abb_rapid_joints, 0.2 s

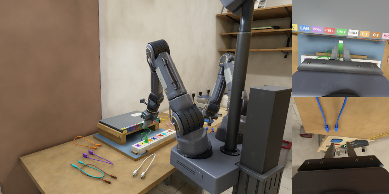R joints 12 36 -1 143 -141 65 -14, 387 -350 94, 57 -53 -63, 70 71 3, 38. L joints -17 32 -7 121 -70 26 87, 458 163 111, 37 9 -93, 25 -97 0, 15. Torso joints 585. Base. Camera -485 773 543, 82 -53 -21, -54 -84 2
T_ROB_R: MoveAbsJ [12.0,36.0,-0.7,143.2,-141.1,65.3,-13.9], vmax, fine, tool0;
T_ROB_R: g_MoveTo 37.7;
T_ROB_L: MoveAbsJ [-17.3,31.8,-6.5,121.1,-70.4,26.2,87.1], vmax, fine, tool0;
T_ROB_L: g_MoveTo 14.7;
Set_torso [584.9];
Set_base [0.0,0.0,0.0];

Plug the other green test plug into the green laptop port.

T_ROB_R: MoveAbsJ [15.5,41.3,-3.4,142.0,-148.5,70.1,-10.8], vmax, fine, tool0;
T_ROB_L: MoveAbsJ [-17.3,31.7,-6.4,121.1,-70.2,26.4,87.0], vmax, fine, tool0;
T_ROB_L: g_MoveTo 0.0;
Set_base [0.1,0.0,0.0];
